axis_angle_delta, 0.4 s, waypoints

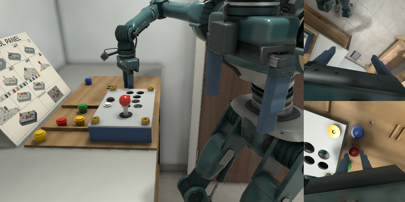R 353 -326 60, -1 0 -100, 16 -99 0, 33. L 335 289 256, 0 0 -100, 0 100 0, 110. Base. Camera 546 537 401, -29 -86 -42, -95 32 -1

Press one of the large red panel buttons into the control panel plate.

right position: 0.1 0.0 -1.2; rotation: -0.64 -0.29 -0.71 0.5
left position: 0.0 0.0 0.0
